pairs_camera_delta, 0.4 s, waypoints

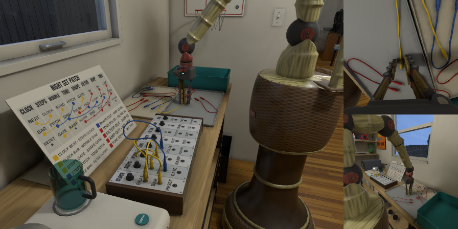R 74 -78 1232, 1 91 42, -79 -25 56, 24. Base. Camera 1318, 0 -91 -42

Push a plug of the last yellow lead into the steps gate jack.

position x=+1 y=+8 z=+3 rotation rx=-0.1 ry=-0.2 rz=+0.3 grip=-10 | base forward=+0 left=+0 turn_left=+0.0
